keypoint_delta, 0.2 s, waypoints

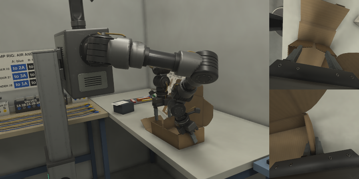R 258 513 1116, 41 89 19, 45 -2 -89, 10. L 133 454 1330, 0 100 0, 88 0 47, 78. Base. Camera 540, -1 21 98, 100 7 0

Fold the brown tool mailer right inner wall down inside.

R503509502494504489490504498 L497513498504499502496500499 B500500500
